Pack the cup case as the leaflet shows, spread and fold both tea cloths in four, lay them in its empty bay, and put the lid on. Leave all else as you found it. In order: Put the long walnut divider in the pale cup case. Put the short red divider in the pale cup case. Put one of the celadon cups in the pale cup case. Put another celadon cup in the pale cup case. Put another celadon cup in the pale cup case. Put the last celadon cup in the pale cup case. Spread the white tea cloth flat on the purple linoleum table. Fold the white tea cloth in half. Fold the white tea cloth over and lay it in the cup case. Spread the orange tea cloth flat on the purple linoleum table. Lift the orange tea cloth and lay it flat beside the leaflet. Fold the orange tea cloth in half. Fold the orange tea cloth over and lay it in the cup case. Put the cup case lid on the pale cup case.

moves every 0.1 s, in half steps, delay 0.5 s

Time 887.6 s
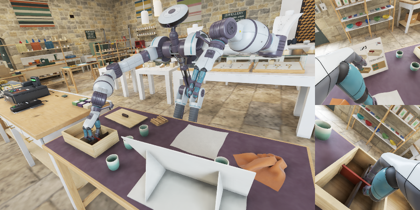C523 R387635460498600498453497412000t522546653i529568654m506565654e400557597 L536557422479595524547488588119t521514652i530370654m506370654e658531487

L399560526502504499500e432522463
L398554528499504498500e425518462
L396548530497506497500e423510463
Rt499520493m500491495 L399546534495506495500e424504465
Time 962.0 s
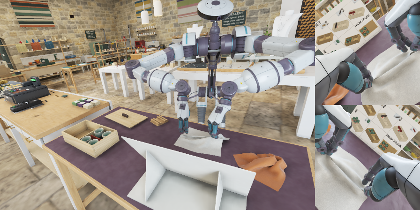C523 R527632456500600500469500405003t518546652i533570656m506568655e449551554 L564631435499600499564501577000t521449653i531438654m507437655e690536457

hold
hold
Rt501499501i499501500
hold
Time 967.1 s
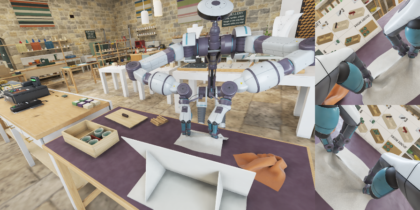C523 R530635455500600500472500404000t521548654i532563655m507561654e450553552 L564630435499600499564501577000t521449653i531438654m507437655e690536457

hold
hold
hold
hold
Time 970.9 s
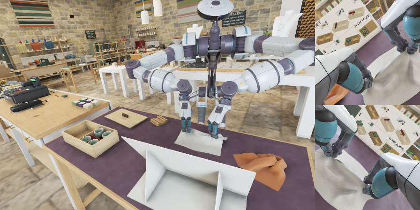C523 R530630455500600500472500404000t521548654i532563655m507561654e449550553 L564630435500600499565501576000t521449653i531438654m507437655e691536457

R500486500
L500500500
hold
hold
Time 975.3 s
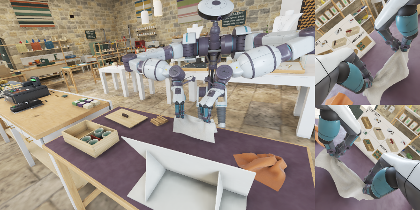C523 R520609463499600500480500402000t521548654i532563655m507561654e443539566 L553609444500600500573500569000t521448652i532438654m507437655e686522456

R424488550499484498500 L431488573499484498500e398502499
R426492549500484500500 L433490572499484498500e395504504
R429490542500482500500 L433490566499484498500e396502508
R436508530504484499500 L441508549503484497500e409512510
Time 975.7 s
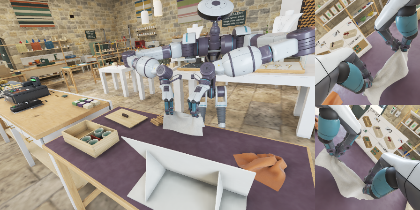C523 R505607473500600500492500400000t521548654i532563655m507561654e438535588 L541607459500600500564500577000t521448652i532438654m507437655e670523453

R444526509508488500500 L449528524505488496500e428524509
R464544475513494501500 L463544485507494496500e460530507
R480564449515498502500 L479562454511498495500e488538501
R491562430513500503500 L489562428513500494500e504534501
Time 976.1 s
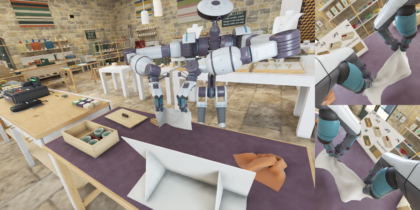C523 R490605483499600499504499400000t521548654i532562655m507561654e438531609 L527604474500600500554500584000t521448652i532438654m507437655e650524454

R491552422511500503500 L490554420511500495500e506530500
R488538418509500502500 L487540416508500498500e504522501
R486534419509500502500 L486534419508500498500e500522500
R485526415507500502500 L484526413506500498500e496518501
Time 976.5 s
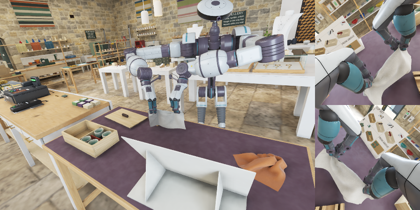C523 R480611484500600505512505401000t521548654i532562655m507561654e439530614 L518611477503600504548495588000t521448652i532438654m507437655e635528456

R486526411507500502500 L486526411506500498500e491518505
R487530414507500502500 L486530412506500498500e487522506
R489532420507500502500 L488532418506500498500e481524507
R489536439507500502500 L491536436506500498500e481526505
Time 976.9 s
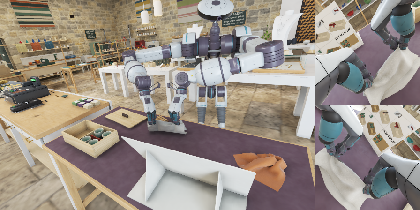C523 R478621469499599514512514402000t521548654i532563655m507561654e438535593 L515622461507599512547486587000t521448652i532438654m507437655e635534456

R491532453505500503500 L491532451504500499500
R492534465505502503500 L494534462503500497500
R495534466505502503500 L494534464503500497500
R494534464505500503500 L494534464506500498500
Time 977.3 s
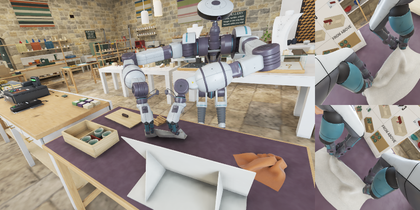C523 R474627451498598520512520403000t521548654i532563655m507561654e441538574 L512627444510598517547480586000t521448652i532438654m507437655e632538457

R495534466504498501500 L495536466506500498500
R498522478 L498524478
R500508492501500502500
L499498502
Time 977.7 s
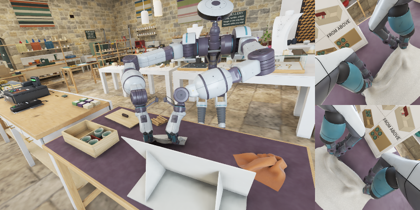C523 R472634442498597524511525404000t521548654i532563655m507561654e445541561 L510634435512597521546476585000t521448652i532438654m507437655e628543458

hold
hold
hold
R498504499 L499504498
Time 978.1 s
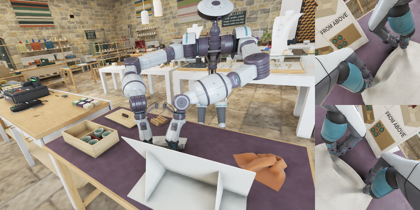C523 R472640436497596527512528405000t521548654i532563655m507561654e448545552 L509640429513596525546472584000t521448652i532438654m507437655e624548461

L499502498
hold
hold
hold
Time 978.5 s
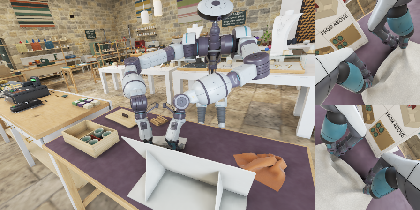C523 R472639437496596527511527404000t521548654i532563655m507561654e448545552 L509640429513596524546473584000t521448652i532438654m507437655e624548461

hold
Rt503526490i497483493m500494497 Lt503479491i498512494m500507496
Rt502511495i498497497m499504499 Lt501494496i498500498m499497498
R500500500t501494499i498512501m499512500 Lt500510500i500485501m499488500
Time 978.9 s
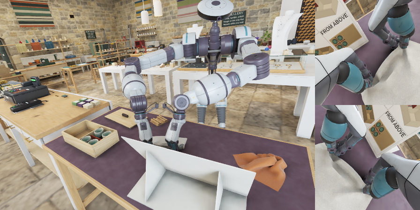C523 R471640436496596527511527404000t521548654i532563655m507561654e448545552 L509640429513596524546473584000t521448652i532438654m507437655e624549461

Rt500487500i499516500m500518501 Lt500517502i500484501m500488500
Rt501484501i498517500m500516501 Lt501518502i500486501m500484501
Rt500490501i499512500 Lt500510501i499491500m500491500
Rt500497500i499507499m500503500 Li499493500m500495500
Ri500505500 L499504498i499494500
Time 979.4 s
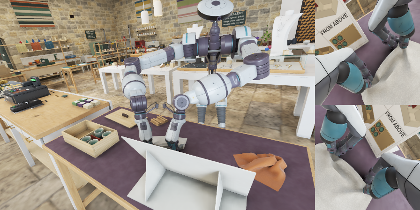C523 R471640436496596527511527404000t521549653i531565655m506564654e448545552 L509640429513596524546473584000t521448651i531436654m506435654e624549461

R497498490i500504500 L499498490
R494486479e507490481 L498486478i499495501
R495464474496500499500e501482489 L502464470496500501500
R502438483489500499500i500498500e490476515 L513436474491500505500i500501501e527456486
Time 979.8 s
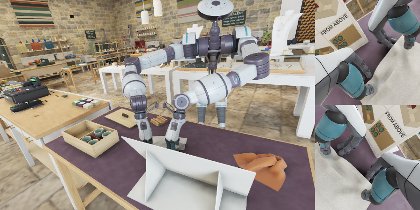C523 R471640437496596527511527404026t521535653i529580654m506581655e448545552 L509640429513596524546473584024t521465653i530422654m506419654e624548461

R508440498487508499500t500496500i500502500m500504500e485480529 L539432483488506508500t500504500i501498500m500495500e564452476
R508460506490522501500t500492500i500505500m500508500 L569440487488518509500t500507500i501495500m500493500e600456473
R510490508494532502500t500490500i500509500m500510500 L597466490494528508500e624476474
R510500506495536504500 L610480486496532507500i500497500e636484481
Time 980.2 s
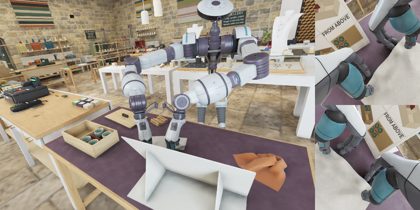C523 R471638434497596527511527404027t521535653i529584654m506581655e449544551 L509638426513596524546473584027t521465653i529417654m506419654e624548461

R509498502495538505500 L614480483498532507500e636484490
R510498506497538505500 L615480487497532505500e634486498
R513500509497538503500 L614480492497532505500e632490505
R511498509497538503500 L614480492495532505500e630490512
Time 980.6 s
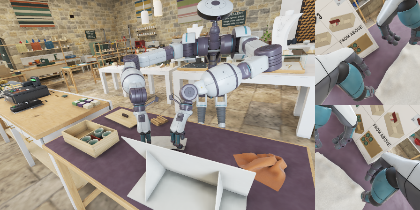C523 R472628433499598520502520402037t521530653i529587654m506586655e447540554 L518626423509598515554482582036t521470653i530414655m506414654e635539456

R513500509497538505500 L615482489496532507500e628490519
R515500508497536505500 L615482487498532507500e621492525
R517502508497536505500 L617482487498532507500e616494530
R515502510497536505500 L615480487497532505500e611496536
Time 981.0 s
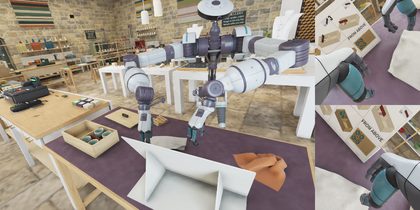C523 R474628434501598517475517405047t521525653i529592654m506592655e446539556 L540621419508599509572488568040t521472653i530412655m506412654e662536453

R515502510497538505500 L615480487495532505500e606500539
R517502510497538505500 L615480487495532505500e599506543
R517504510497536505500 L593486491497524505500e577508537
R517502510497536505500 L548494495
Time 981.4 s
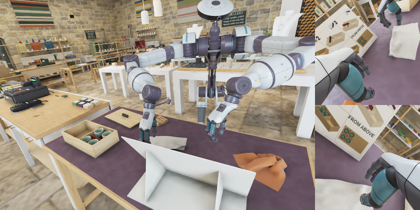C523 R477628436503599514450514414047t521525653i529592654m506592655e447540555 L563617416505600504586494551040t521472653i530412655m506412654e688534456

R515504510499538502500 L512502499502504501500
R515506510499538502500
R515504510499536504500
R517502510497536505500
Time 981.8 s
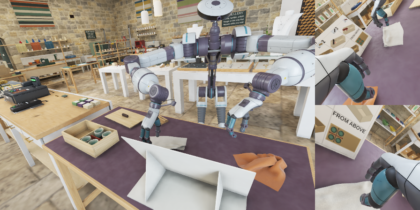C523 R480628438503599510429510430047t521525653i529592654m506592655e448542552 L586613413501600499595500531040t521472653i530412655m506412654e710534464

R519500509497536505500e518508468
R518502512499538504500e518506468
R517502510499538504500
R517504510499538504500
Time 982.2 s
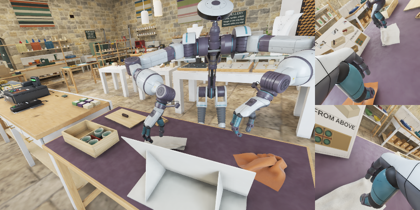C523 R483629440504600507413507452047t521525653i529592654m506592655e450544548 L589613413499600500596501528040t521472653i530412655m506412654e715534466

R517502510499536504500
R517502510499536504500
R517502510497538503500
R519504509497538503500e521512471
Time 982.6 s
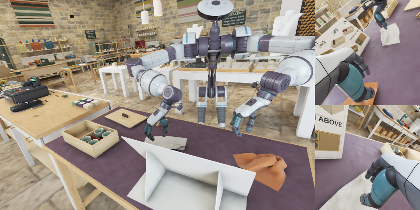C523 R487629442502600504403503476047t521525653i529592654m506592655e453546542 L589613413499600500596501528040t521472653i530412655m506412654e715534466

R515504508499530504500
hold
hold
hold
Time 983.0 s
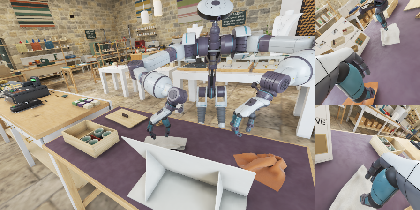C523 R490629443500600501400500502047t521525653i529592654m506592655e457549537 L589613413500600500596500528040t521472653i530412655m506412654e715534466

hold
hold
L500500500
R502498499
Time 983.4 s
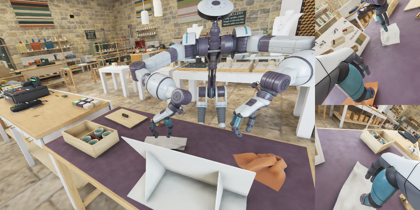C523 R492630444498600500402498519047t521525653i529592654m506592655e460551533 L589613413500600500596501528040t521472653i530412655m506412654e715535466

L501498502
hold
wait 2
R499520502499502498500
R499538502
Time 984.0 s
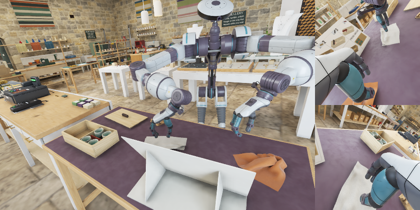C523 R492630444498600500402498519047t521525653i529592654m506592655e461551532 L589613413500600500596501528040t521472653i530412655m506412654e715535466

R497550503500502500500
R498546501
R499538502500502500500
R501524502
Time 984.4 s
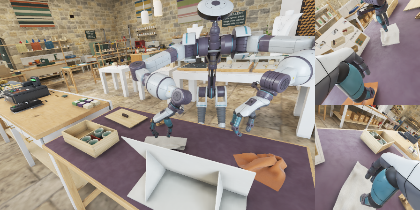C523 R492629445498600500402498519047t521525653i529592654m506592655e461551532 L589612413500600500596501528040t521472653i530412655m506412654e715534466

hold
R500504500 L500500500
hold
Rt500499500
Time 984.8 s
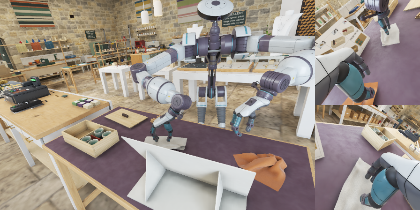C523 R492638445499600501402499520047t521525653i529592654m506592655e462555532 L589612413500600500596501528040t521472653i530412655m506412654e715534466

hold
R498506501
Rt500501500i500499500m500498499
Rt500504500i500496500m500495500
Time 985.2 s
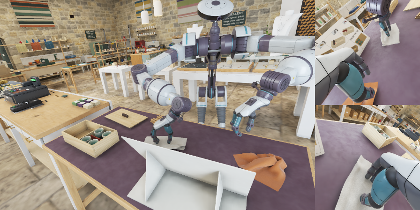C523 R492641445499600500402499521047t521525653i529592654m506592655e462557532 L589612413500600500596501528040t521472653i530412655m506412654e715534466

hold
Ri500496500m500496500
Rt501504500i500496500m500495500
Ri500496500m500495500
Rt501504500i500496500m500495500
Rt500505500i500496500m500495500
Ri500496500m500495500
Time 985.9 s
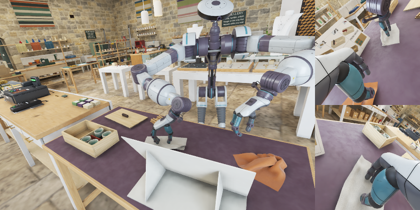C523 R492641445499600500402499521042t521526653i529589654m506588654e462557533 L589612413499600500596501528040t521472653i530412655m506412654e715534466

Rt500505500i500496500m500495500
Rt500505500i500496500m500495500
Rt501506500i501496500m500495500
Rt501506500i501496500m500495500
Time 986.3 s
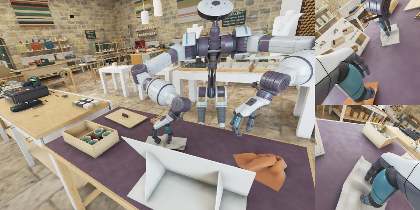C523 R492641445500600500402500521036t521528653i529585654m506583654e462557533 L589612413499600500596501528040t521472653i530412655m506412654e715534466

Rt501506500i500496500m500495500
Rt500506500i500496500m500495500
Rt500506500i500496500m500495500
Rt500507500i500496500m500495500
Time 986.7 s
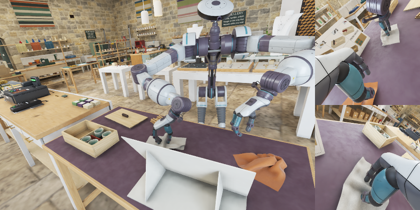C523 R492641445500600500402500521027t521531653i529580654m506577654e462557533 L589612413499600500596501528040t521472653i530412655m506412654e715534466

Rt500507499i500496500m500494499
Rt500507499i500495500m500494499
Rt501507499i500495500m500495500
Ri500495500m500496500
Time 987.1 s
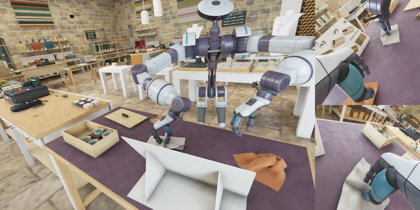C523 R492641445500600500402500521017t521536654i530575654m506571655e462557533 L589612413499600500596501528040t521472653i530412655m506412654e715534466

Rt501501500i500495500
Ri500494500
Ri500494499
Rt501509498i500495498m500497499
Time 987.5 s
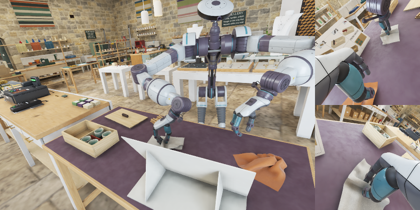C523 R492641445500600500402500521005t521542653i530570655m506564654e462557533 L589612413499600500596501528040t521472653i530412655m506412654e715534466

Rt502520494i499489495m501494497
Rt503529490i499486493m501491495
Rt504532488i499484492m501490495
hold
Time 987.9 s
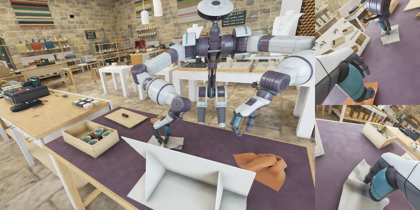C523 R492640445499600500402499521001t521542654i530566655m506562655e462557533 L589612413499600500596501528040t521472653i530412655m506412654e715534466

hold
R498504501i494485493
R498496501i494486493e499490498
R498486501i496484493
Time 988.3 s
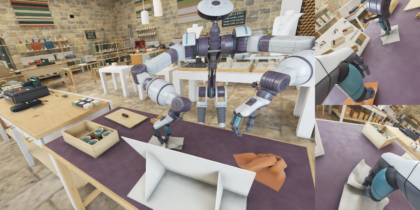C523 R492640445499600500402499521000t521543654i530561654m506561655e462557533 L589612413499600500596501528040t521472653i530412655m506412654e715534466

R498474501i499482492
R501468502i495484493
R501460502i494485493
R502460499i499482492
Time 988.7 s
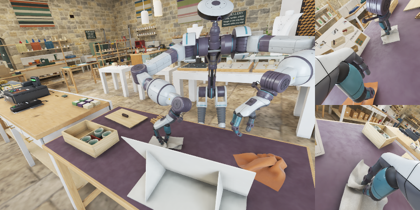C523 R492641445499600500402499521000t520546653i530563655m505561655e462557532 L589612413499600500596501528040t521472653i530412655m506412654e715534466

R500474500t505528489
Ri496483492
R500500500i491488494
hold
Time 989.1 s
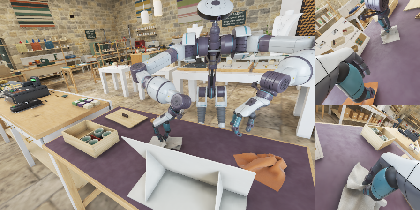C523 R492635445499600500402499521000t519546653i528564655m505561655e461554533 L589612413500600500596501528040t521472653i530412655m506412654e715534466

Ri497483492
hold
hold
hold
